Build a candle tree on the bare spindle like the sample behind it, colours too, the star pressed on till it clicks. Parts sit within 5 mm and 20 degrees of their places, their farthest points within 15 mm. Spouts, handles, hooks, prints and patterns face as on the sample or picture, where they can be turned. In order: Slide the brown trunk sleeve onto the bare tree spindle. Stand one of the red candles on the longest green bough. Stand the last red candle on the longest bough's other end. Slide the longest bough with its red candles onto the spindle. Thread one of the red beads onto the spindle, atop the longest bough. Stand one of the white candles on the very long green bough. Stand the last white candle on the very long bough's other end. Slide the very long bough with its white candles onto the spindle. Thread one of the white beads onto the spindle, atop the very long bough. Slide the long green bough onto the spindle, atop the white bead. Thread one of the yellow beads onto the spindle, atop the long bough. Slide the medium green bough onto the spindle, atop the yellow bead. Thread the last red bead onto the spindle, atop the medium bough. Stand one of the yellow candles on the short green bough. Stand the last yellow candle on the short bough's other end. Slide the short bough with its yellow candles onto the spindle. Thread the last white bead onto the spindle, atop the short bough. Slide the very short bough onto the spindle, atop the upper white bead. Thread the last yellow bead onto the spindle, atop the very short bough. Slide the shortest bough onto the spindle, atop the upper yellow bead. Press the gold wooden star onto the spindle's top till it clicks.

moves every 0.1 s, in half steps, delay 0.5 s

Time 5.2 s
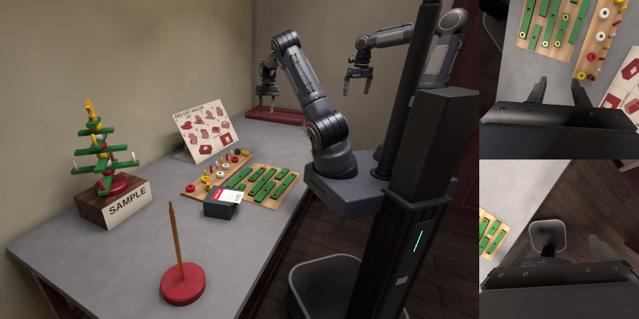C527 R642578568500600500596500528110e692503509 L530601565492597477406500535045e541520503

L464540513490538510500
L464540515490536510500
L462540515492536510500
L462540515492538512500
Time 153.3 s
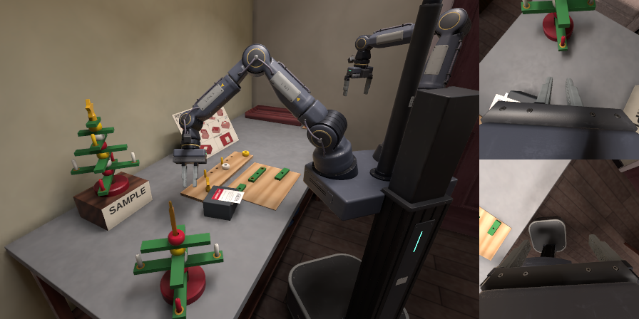C527 R642578568500600500596500528110e692503509 L455628442497582443400500505024e516528483

L502522612508524498500
L502522612508524498500
L502522608508524498500
L502522612508524498500
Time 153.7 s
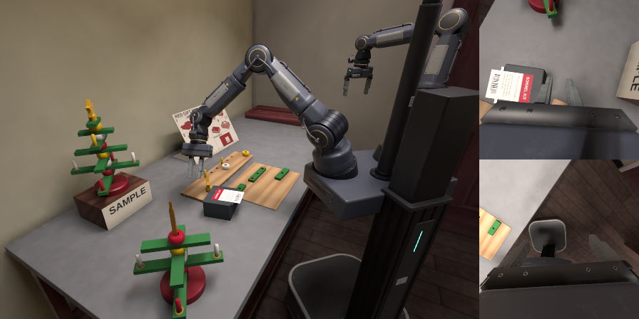C527 R642578568500600500596500528110e692503509 L455633466488585449403500523024e519529492

L502522608506524498500
L501530604506524498500
L501536594506520498500
L502540560504514498500
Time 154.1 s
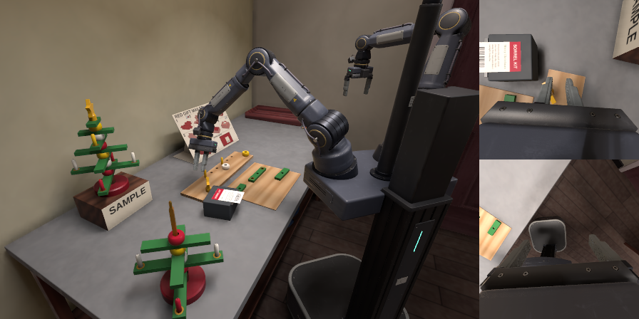C527 R642578568500600500596500528110e692503509 L455638490481588456408501540024e520532499

L503536524
L502524504502502500500
hold
hold
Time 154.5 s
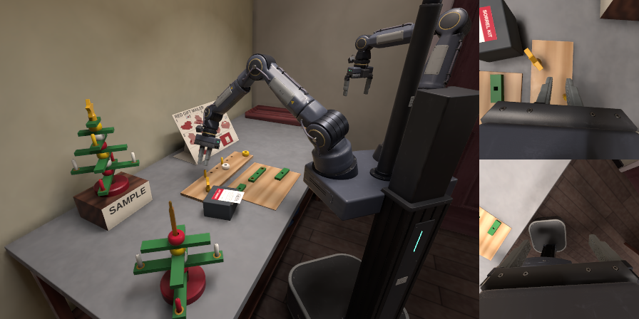C527 R642578568500600500596500528110e692503509 L456644512476590463416500555024e520539506

hold
hold
hold
hold
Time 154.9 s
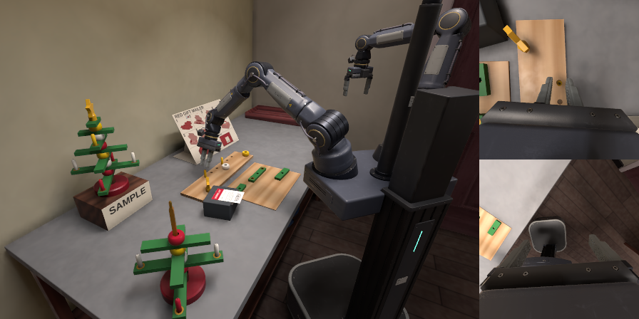C527 R642578568500600500596500528110e692503509 L456650518475591466419500559024e519543508

L500496496
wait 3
L502514500
L502530502
L500536502
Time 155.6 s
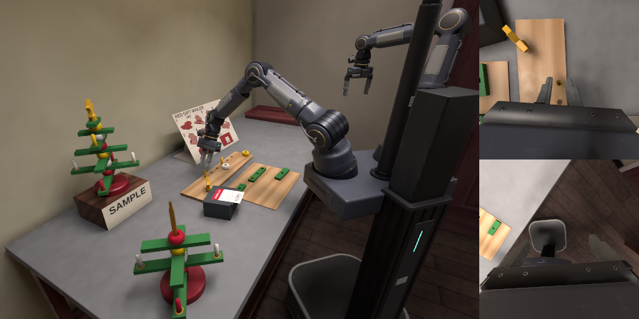C527 R642578568500600500596500528110e692503509 L456650518475591466419500559024e519543508

L500536502
L502532500
L504526498
L502514498
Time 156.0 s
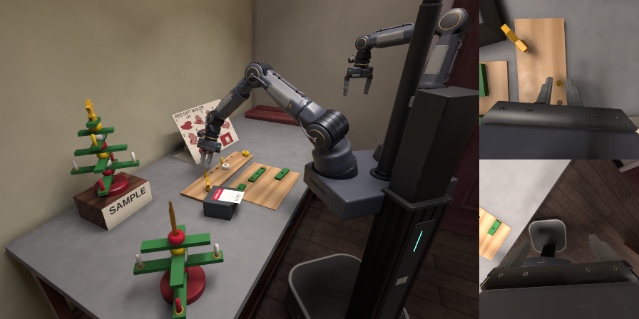C527 R642578568500600500596500528110e692503509 L456653518476591466419500558024e518545509

hold
hold
L502498498500500500476
hold
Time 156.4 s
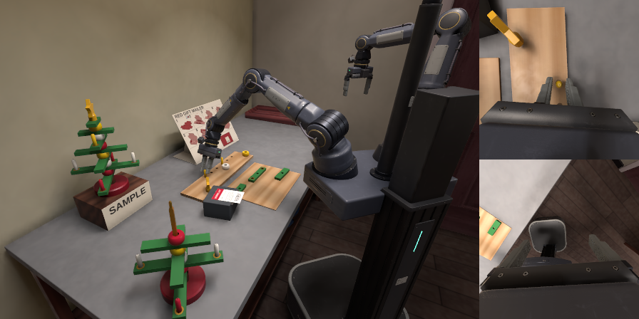C527 R642578568500600500596500528110e692503509 L456660518476591466419500558024e517550510

hold
hold
hold
hold
hold
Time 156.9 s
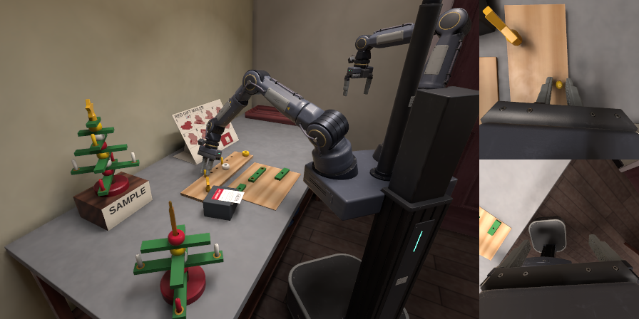C527 R642578568500600500596500528110e692503509 L456661518475591466419500559017e517551511

hold
L502482500
L502466498
L506456498
L516458495
L538468497e528462503
L562480496e538460511
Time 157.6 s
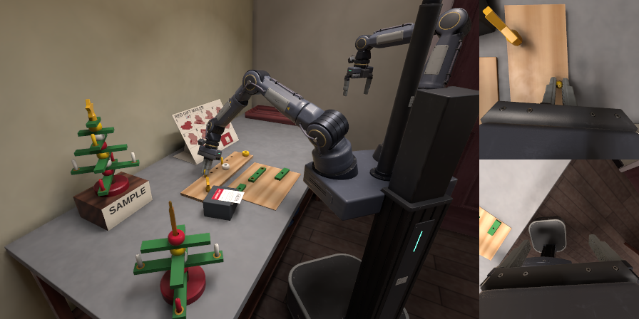C527 R642578568500600500596500528110e692503509 L456661518476591466419500558010e517550510

L586490499
L604498497
L608504496
L612506496
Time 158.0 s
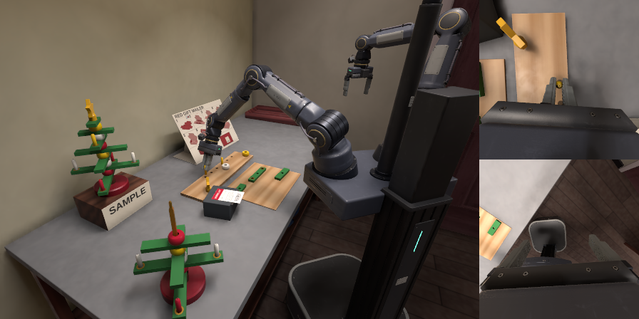C527 R642578568500600500596500528110e692503509 L458653518475591466419500559010e520543509

L606504497
L598504495
L578504495
L550502496
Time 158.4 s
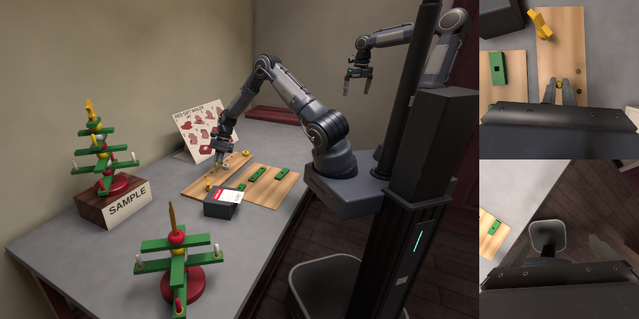C527 R642578568500600500596500528110e692503509 L476652517475591466419500559010e531534512

L526500499
hold
L502500498
hold
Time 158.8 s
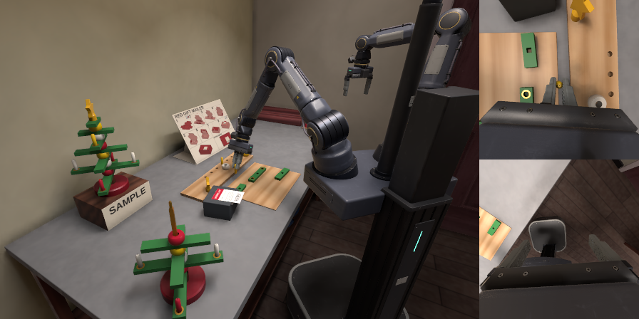C527 R642578568500600500596500528110e692503509 L497653516475591466419500559010e542530515

hold
hold
L520500491
L538504487
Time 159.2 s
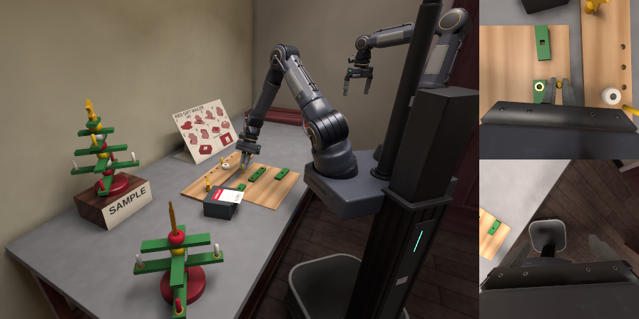C527 R642578568500600500596500528110e692503509 L502653516475591466419500558010e543529516

L549506482
L551508482
L536510487
L518514493
L504518496
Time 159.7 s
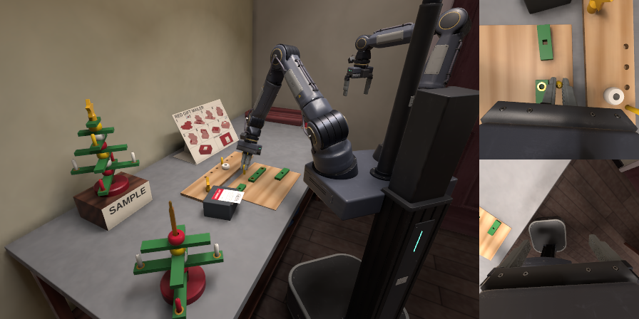C527 R642578568500600500596500528110e692503509 L505654515475591466419500558010e545529516

L502520498
L500520500
L502520498
L500514498
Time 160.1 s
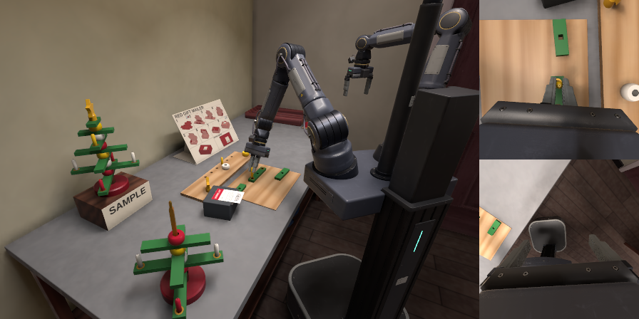C527 R642578568500600500596500528110e692503509 L513656513475591466419500559010e549529519

hold
hold
hold
L500504498
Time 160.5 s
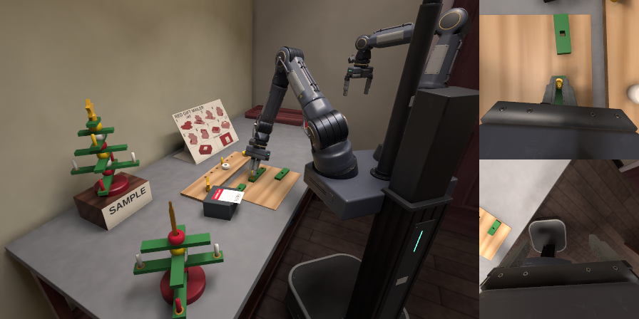C527 R642578568500600500596500528110e692503509 L513660512475590465419500558010e549532521

L500500498502500498514
hold
L500500498500500500500
hold
hold
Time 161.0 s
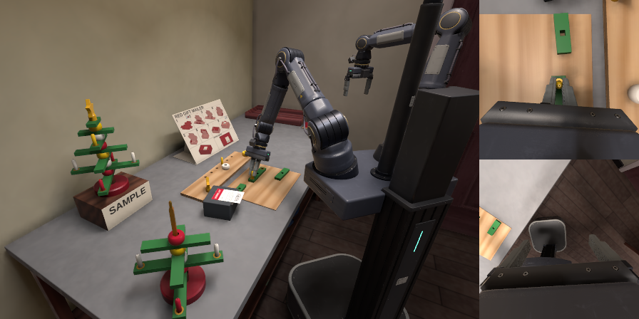C527 R643578568500600500596500528110e692503509 L513660512475590465419500558010e549532521

hold
L502496500
L506484506
L508470514
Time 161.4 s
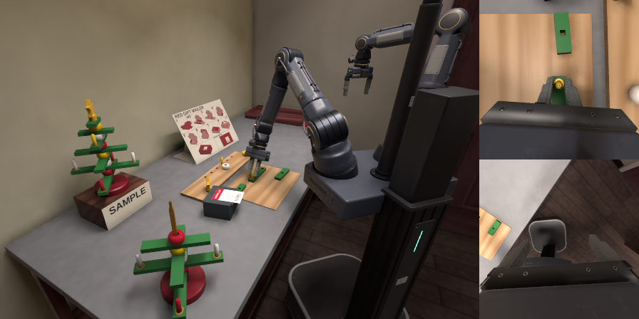C527 R642578568500600500596500528110e692503509 L513660512475591465419500558024e549532521

L505458524
L493456534
L466464547
L440476556e476512497
L426484560e468524505
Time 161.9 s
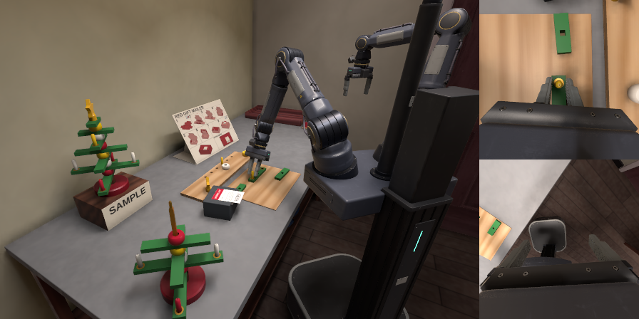C527 R642578568500600500596500528110e692503509 L513658513475591465419500558024e550530520

L422486563e464530509
L420484563e462536511
L422486563
L422486565
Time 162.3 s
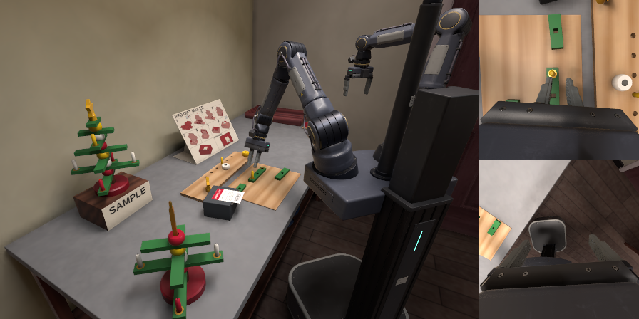C527 R642578568500600500596500528110e692503509 L509650522475591465419500558024e548528516

L424486561
L428496558
L436506550
L459520533
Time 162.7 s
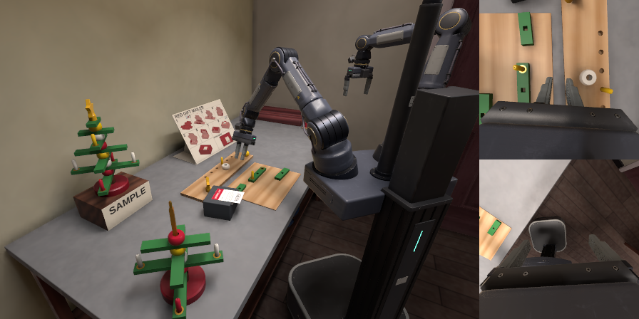C527 R642578568500600500596500528110e692504509 L493647536476591465419501558024e540535518

L484526513
L498518500
hold
hold
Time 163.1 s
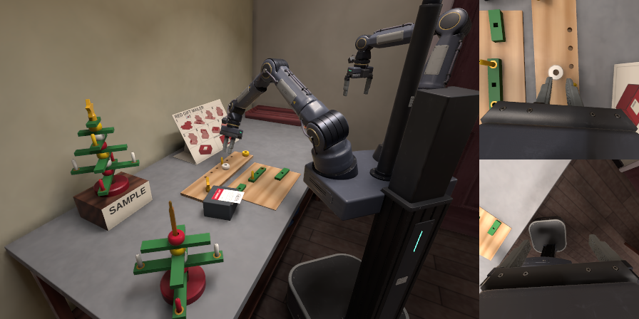C527 R642578568500600500596500528110e692503509 L478646548476591465419501558024e532547522

L502498500
L502502500
L500514500
L500528502
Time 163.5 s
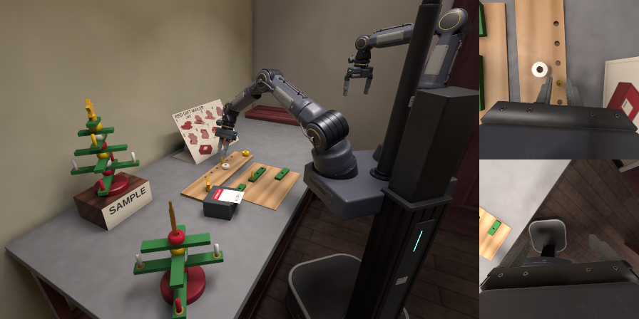C527 R642578568500600500596500528110e692503509 L474650551476591465419501558024e531552523

L500536502
L500534500
L502530498
L502526498
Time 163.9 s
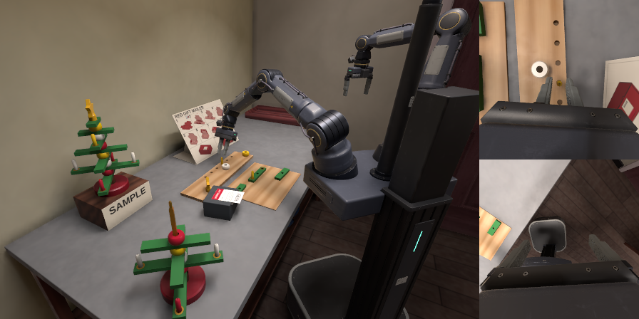C527 R642578568500600500596500528110e692503509 L474651552475591465419500558024e531553524

L502516500
hold
L502498498
L502496498500500500475
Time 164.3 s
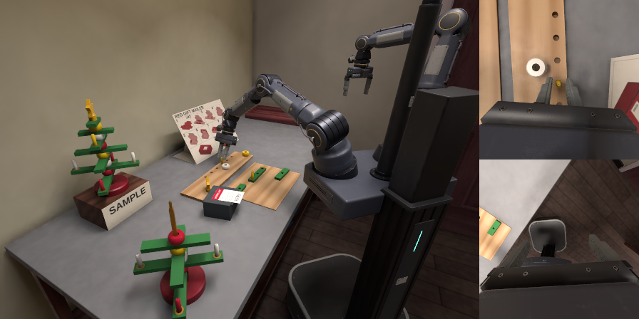C527 R642578568500600500596500528110e692503509 L474659552476591465419500558024e530558525

hold
hold
hold
hold
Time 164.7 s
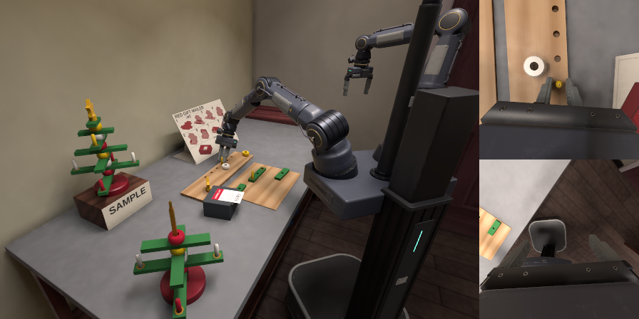C527 R642578568500600500596500528110e692503509 L474661552476591465419500558024e529560525

hold
hold
hold
L500484498
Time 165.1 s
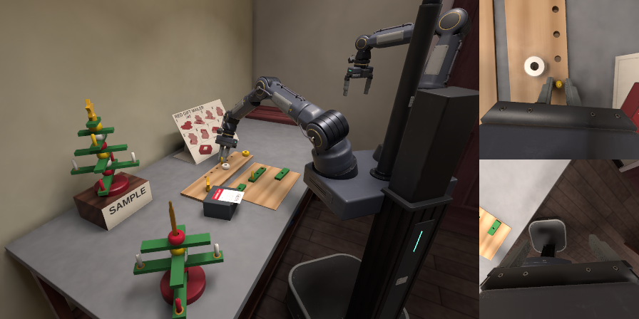C527 R642578568500600500596500528110e692503509 L474661552476591465419500558011e529560525

L502470496
L506458496
L514458494
L530468487
L551478482
L575490478
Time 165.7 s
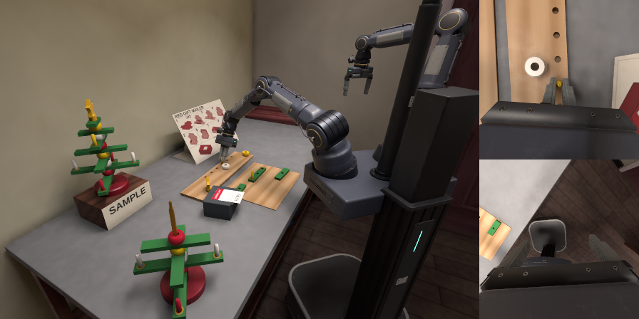C527 R642578568500600500596500528110e692503509 L474658552476591465419500558010e530558525

L595498473
L601504469
L601504471
L599506471e556468506
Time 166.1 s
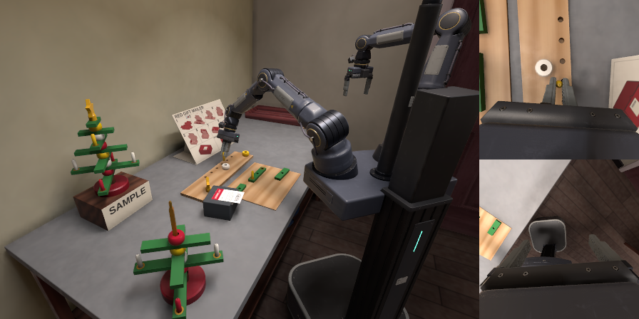C527 R642578568500600500596500528110e692503509 L480652550475591466419500558010e533549523

L589504473
L567502480
L546502487
L524502491
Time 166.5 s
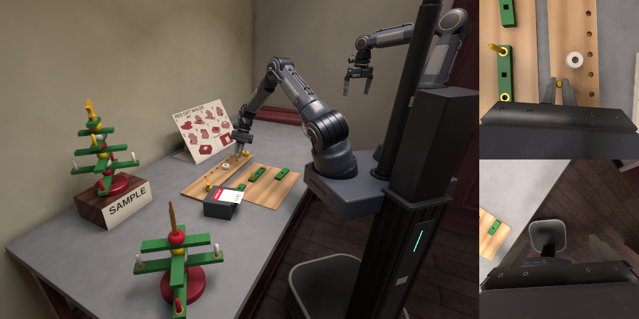C527 R642578568500600500596500528110e692503509 L500652544475591466419500559010e544539523

hold
hold
hold
hold
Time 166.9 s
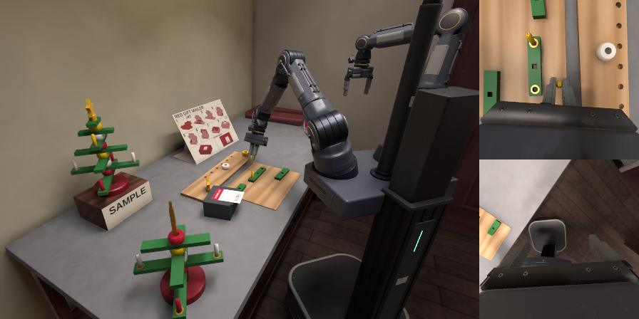C527 R642578568500600500596500528110e692503509 L514653540475590465419500558010e552534524

hold
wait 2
L518502495
L538504491
L552504486
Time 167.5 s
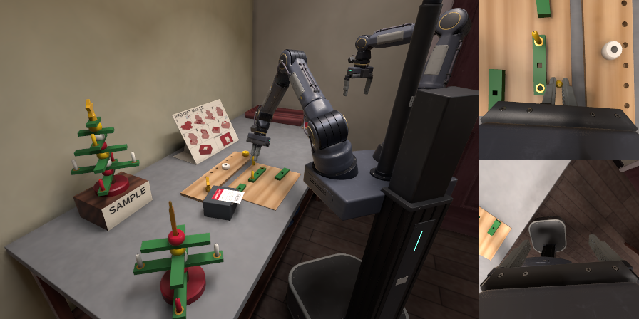C527 R642578568500600500596500528110e692503509 L516653539476591465419500558010e553534524

L552504486
L536510491
L518514493
L506518496
L500518498
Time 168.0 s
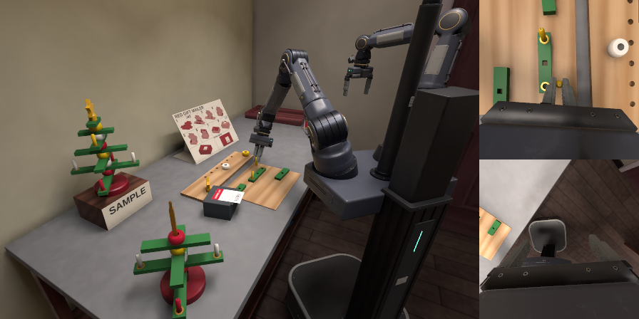C527 R642578568500600500596500528110e692503509 L522654538475591465419500558010e556533524

L498520500
L500520500
L500514498
L500510498502500500500
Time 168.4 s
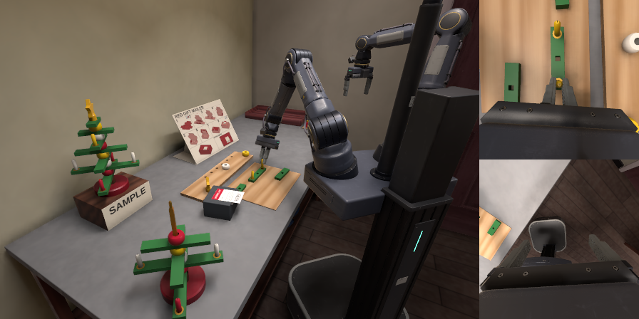C527 R642578568500600500596500528110e692503509 L527657536475590465419500558010e559534526

hold
hold
L500506498
L500502498502500500514
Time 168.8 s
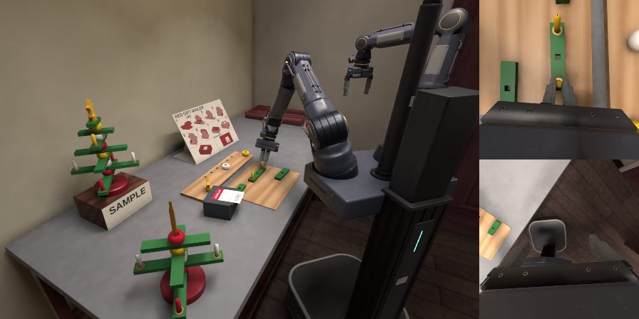C527 R643578568500600500596500528110e692503509 L527659537475590465419500558010e559536527

L500500498
hold
hold
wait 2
L500496498
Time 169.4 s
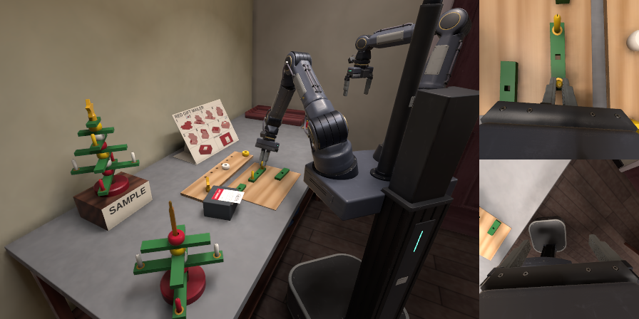C527 R642578568500600500596500528110e692504509 L527659537475590465419500558010e559536527

L500480498
L500462496498500500515
L496448488494496502500
L491446478490492506500
L485464466482488513500
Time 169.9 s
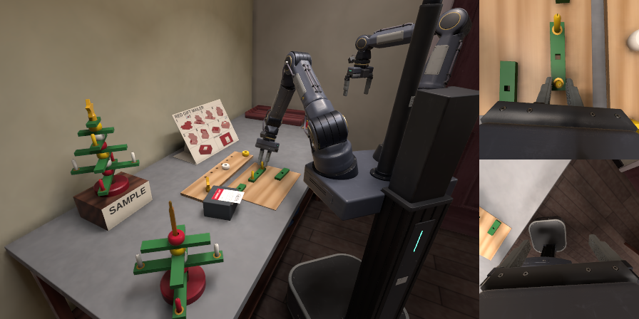C527 R642578568500600500596500528110e692503509 L527660537475591466419500558024e559536527

L483488461478486515500
L487516470484490509500
L493528484492496504500
L498522492
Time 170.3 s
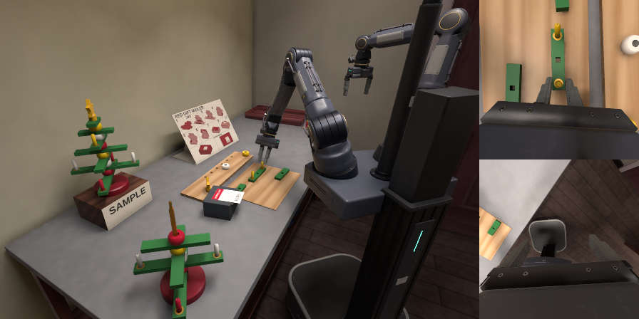C527 R642578568500600500596500528110e692503509 L526652535475589463418500557037e560530523

L500508498
hold
hold
L500518500
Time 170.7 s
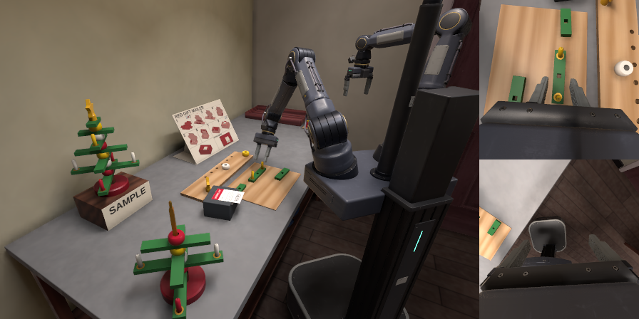C527 R642578568500600500596500528110e692503509 L523651529472582451413500550039e561535527

L500536500500498500500
L500544500
L500542500
L500538500
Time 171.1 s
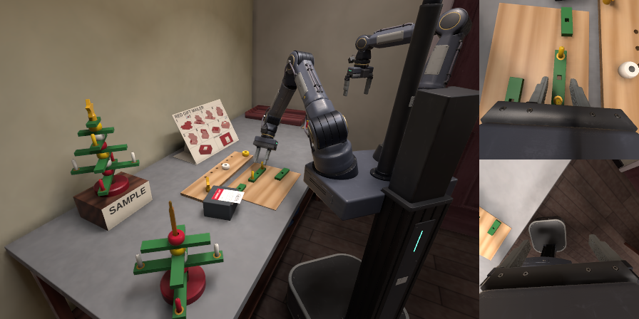C527 R642578568500600500596500528110e692503509 L523653529471582450414500550039e561536527

L500530498
L500518498
hold
hold
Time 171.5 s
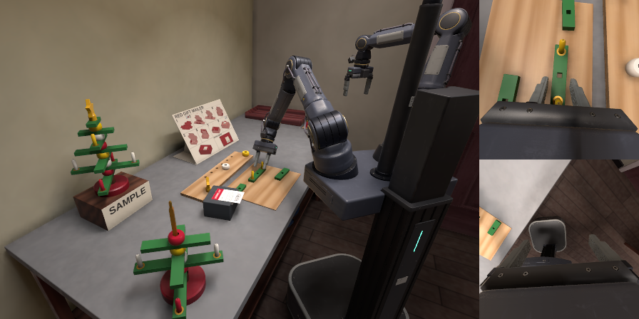C527 R642578568500600500596500528110e692503509 L523661529471582450413500550039e561543531

L500498498502500500460
hold
L500498498500500500500
hold
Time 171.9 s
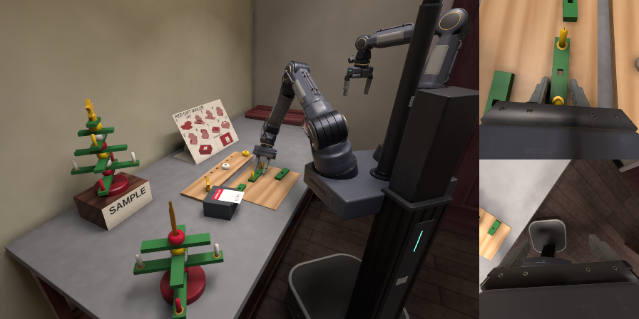C527 R642578568500600500596500528110e692503509 L523666529472582450413500550039e560546533

hold
hold
hold
hold
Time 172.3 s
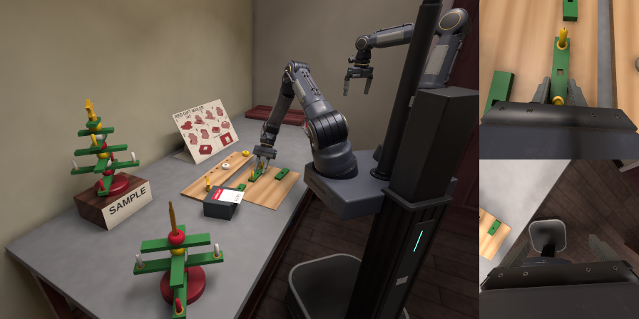C527 R642578568500600500596500528110e692503509 L523665529472582450413500550029e560546533

L502478498
L500456492e507466484
L491436470500496500500e503448472
L480432445500492500500
L469438421500490500500
L463448407500488500500
L461452399498486500500
